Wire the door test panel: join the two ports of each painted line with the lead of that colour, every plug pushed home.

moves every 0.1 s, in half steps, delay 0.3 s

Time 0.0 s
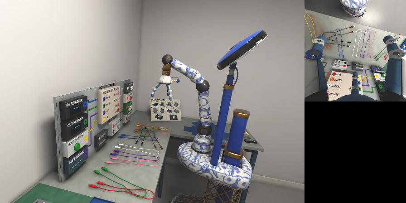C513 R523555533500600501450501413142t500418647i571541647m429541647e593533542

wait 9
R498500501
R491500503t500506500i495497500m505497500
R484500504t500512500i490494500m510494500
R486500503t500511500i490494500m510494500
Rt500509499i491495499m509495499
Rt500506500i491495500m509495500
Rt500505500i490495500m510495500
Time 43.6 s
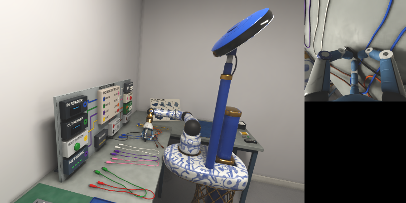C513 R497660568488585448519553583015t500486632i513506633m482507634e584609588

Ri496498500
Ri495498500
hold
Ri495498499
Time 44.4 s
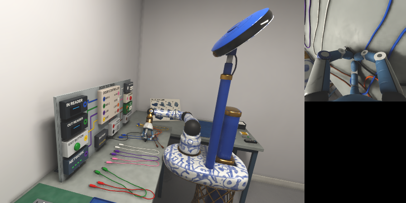C513 R497660568488585448519553583009t500485632i503502633m483507632e584609588

R498492498t500504498i496498496m507499497
R498488500i495497496m507498497
R500492500t500504498i494497496m507497497
Rt500504498i494496496m506497497
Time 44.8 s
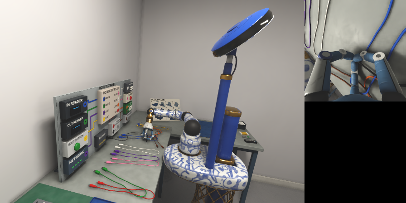C513 R497659568488585448519553583004t500488631i502501631m485507631e584609588

R500500500t500505497i494496495m506497497
Rt500502501i499499502m501500502
Rt500503502i503501502m502499503
Rt500504501
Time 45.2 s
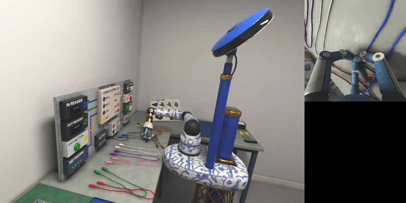C513 R497658568488585448519553583000t500489631i500501631m489506630e584608588

Rt500506500i499498500m504498500
Rt500506499i497497499m505497499
Rt500507499m506497499
Rt500508498m506497499
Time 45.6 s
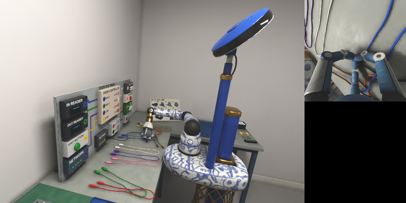C513 R497658568488585448519553583001t500491634i503503634m490506634e584608588

Rm507496498
Rt500507497m507496497
Rm508495497
Rm508495497
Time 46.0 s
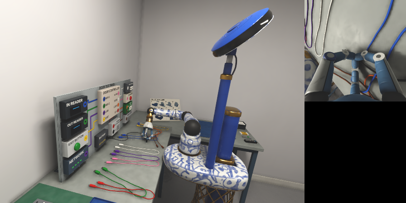C513 R497658568488585448519553583000t500493636i504504636m491505636e584608588

R500488504t500512491i488491489m513493489
R499470510t500518485i480486480m520489480
R491448513498516500500t500522480i476484472m525486472
R480430509498538500500t500521481m524487474
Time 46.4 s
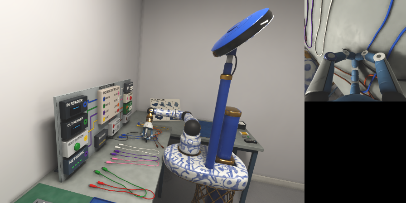C513 R497657569488585448519553583000t500494636i504505636m492504636e584608588

R468428502496554502500i477484474
R458440492496560502500t500500498i501498498m503499498e522472497
R449456483496564502500t500499498m502499498
R445468479496564504500i502499498
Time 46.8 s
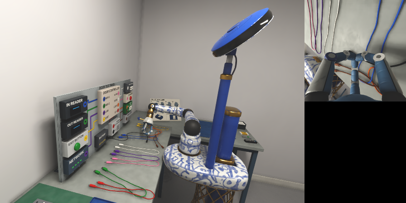C513 R492644570475584452538554575000t500496635i503505634m493503635e587600588

R445480475496566504500t500502497i498498497m504498497
R443490475496566504500t500504496i496497496m505497495e500454496
R443500475498566504500m505497496e484442495
R443506475500566506500e468432494
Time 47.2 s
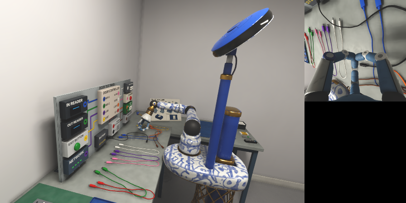C513 R480637566454582467567557548000t500493634i505505634m492503634e590592587

R441512475500566506500e448428493
R441516475500564506500e425440492
R437522477502564506500e401466493
R433524480502564504500i497497498m505498497e384494494
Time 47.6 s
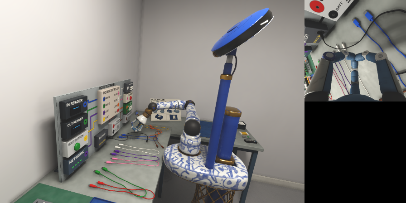C513 R467638562441580492579560510000t500493633i505505633m492503634e582579586

R429522486504562506500e373510489
R428520494504554506500e377516481
R440514499504538504500t500503498e407514481
R458508502e443512485
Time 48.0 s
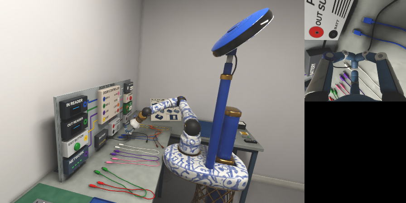C513 R453642558440578520573563474000t500493633i505505633m492503634e559576584

R478502505502506500500
R492500504
R498500500
hold
